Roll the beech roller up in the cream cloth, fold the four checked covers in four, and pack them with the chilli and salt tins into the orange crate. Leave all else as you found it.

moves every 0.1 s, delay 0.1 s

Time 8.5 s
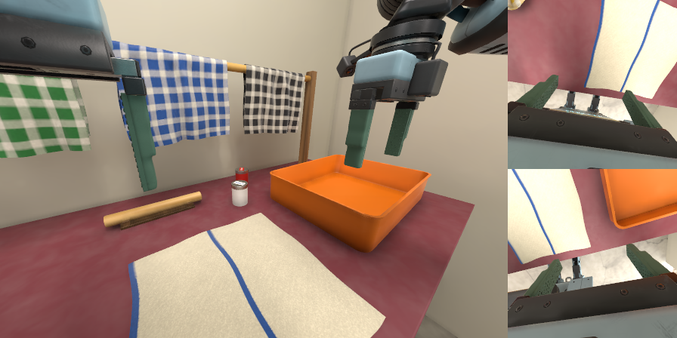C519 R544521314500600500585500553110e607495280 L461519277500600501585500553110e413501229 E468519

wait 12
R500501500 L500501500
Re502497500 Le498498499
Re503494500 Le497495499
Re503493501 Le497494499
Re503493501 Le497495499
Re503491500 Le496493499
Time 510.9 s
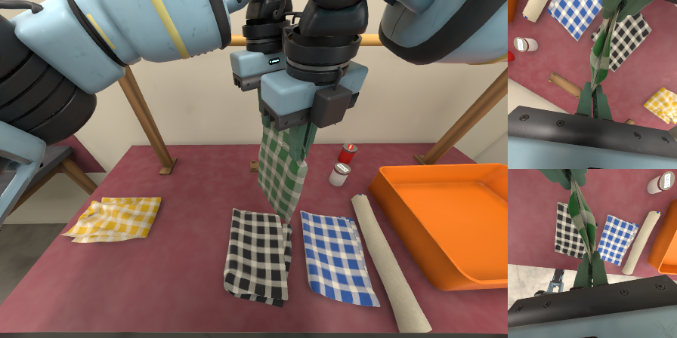C545 R516549304506599509592491539004e587510286 L504549329510599498409509460005e436520295 E500545

B500467500
B500465500
B500464500
B500462500
B500462500
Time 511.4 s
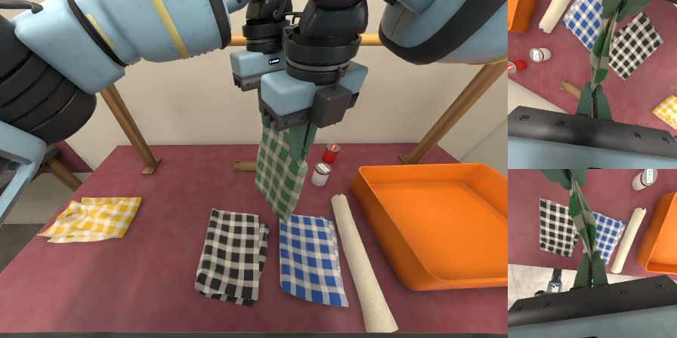C545 R516549304505599509592491539004e589510286 L504549329510599498409509460005e437520295 E500545

B500462500
B500462500
B500463500
B500465500
B500467500
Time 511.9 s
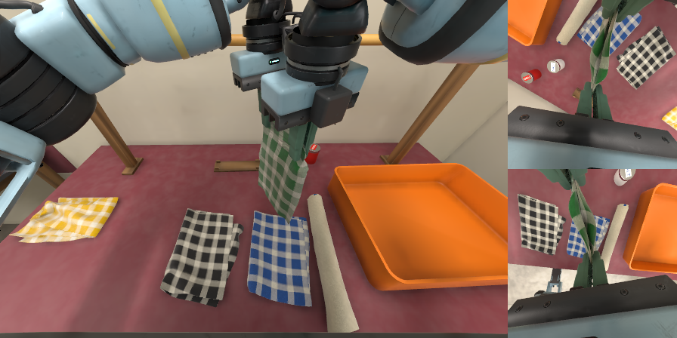C545 R516549304505599509592492539004e587510286 L504549329510599498409509460005e435520295 E500545

B500469500
B500471500
B500474500
B500478500
B500482500
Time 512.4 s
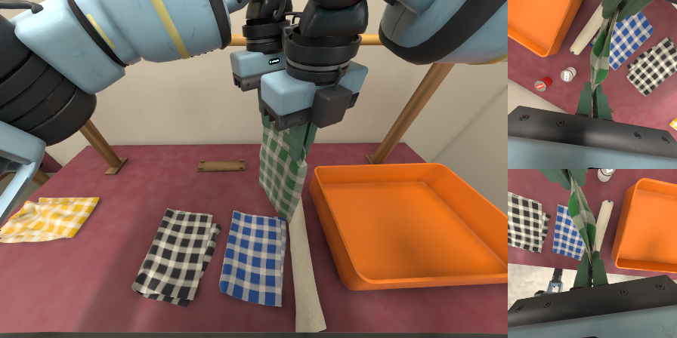C545 R516549304505599509592492539004e586510286 L504549329510599498409508460005e435520295 E500545

B500485500
B500489500
B500494500
B500497500
B501497498
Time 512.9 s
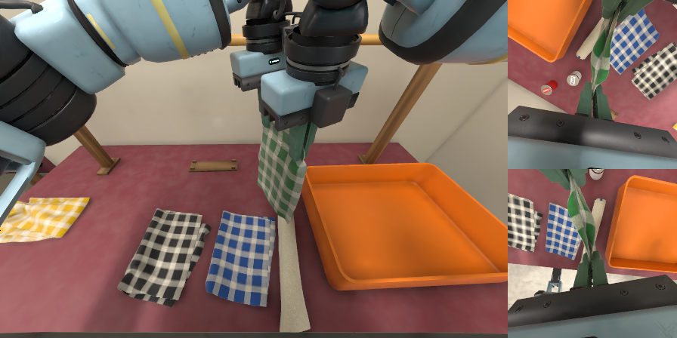C545 R516550304505599509592492539004e586511286 L504549329510600498409508460005e435520295 E500545

B502493494
B502488489
B503483485
B504478481
B505474478
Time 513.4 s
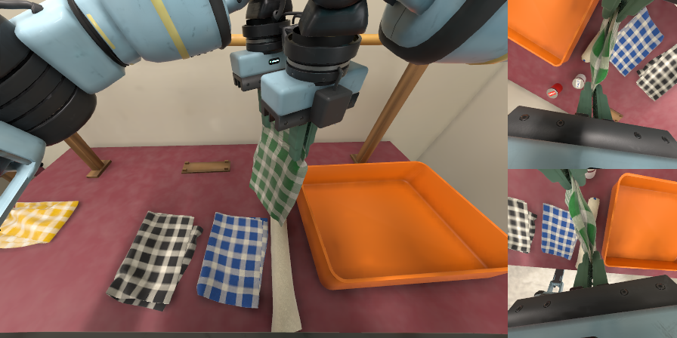C545 R516549304506599509592491539004e589511285 L504549329510599498409509460005e438520296 E500545

B505471475
B505468473
L500500502 B506466470
B506464469
B506463468
